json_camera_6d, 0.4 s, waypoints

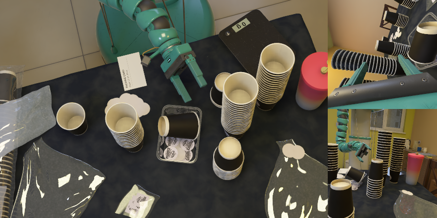R 83 -52 1511, 46 86 -22, -39 42 82, 86. Camera 1596, -8 -33 -94
{"arm": {"position": [0.083, -0.052, 1.511], "rotation": [-0.794, 0.296, -0.530, -0.391, 0.418, 0.820], "gripper": 0.086}}

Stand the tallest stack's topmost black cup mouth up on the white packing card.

{"arm": {"position": [0.069, -0.044, 1.523], "rotation": [-0.517, 0.149, -0.843, -0.781, 0.320, 0.536], "gripper": 0.086}}
